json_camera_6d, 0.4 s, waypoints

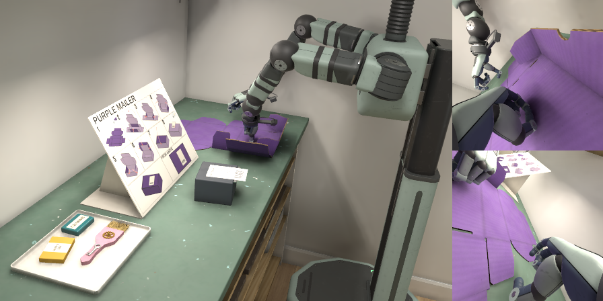R 42 -151 1969, -36 86 36, -85 -15 -50, 30, tips 13 10 91, 13 69 91, 5 37 63, -8 34 55. L 97 -33 1793, -6 90 42, -6 42 -91, 0, tips 14 -35 89, 16 -43 90, 5 -38 53, -9 -36 47. Base. Camera 699, 7 -91 -41
{"right": {"position": [0.042, -0.151, 1.969], "rotation": [0.379, 0.483, -0.789, -0.854, -0.147, -0.500], "gripper": 0.030, "thumb": [0.013, 0.010, 0.091], "index": [0.013, 0.069, 0.091], "middle": [0.005, 0.037, 0.063], "ring": [-0.008, 0.034, 0.055]}, "left": {"position": [0.097, -0.033, 1.793], "rotation": [0.996, 0.082, -0.029, -0.060, 0.418, -0.906], "gripper": 0.000, "thumb": [0.014, -0.035, 0.089], "index": [0.016, -0.043, 0.090], "middle": [0.005, -0.038, 0.053], "ring": [-0.009, -0.036, 0.047]}, "base": [0.000, 0.000, 0.000]}

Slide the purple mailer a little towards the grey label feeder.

{"right": {"position": [0.039, -0.151, 1.967], "rotation": [0.373, 0.479, -0.795, -0.860, -0.144, -0.490], "gripper": 0.030, "thumb": [0.013, 0.010, 0.091], "index": [0.013, 0.069, 0.091], "middle": [0.005, 0.036, 0.062], "ring": [-0.008, 0.034, 0.055]}, "left": {"position": [0.096, -0.018, 1.791], "rotation": [0.996, 0.079, -0.038, -0.067, 0.405, -0.912], "gripper": 0.000, "thumb": [0.018, -0.054, 0.076], "index": [0.020, -0.024, 0.075], "middle": [0.005, -0.038, 0.053], "ring": [-0.009, -0.036, 0.048]}, "base": [0.000, 0.000, 0.000]}
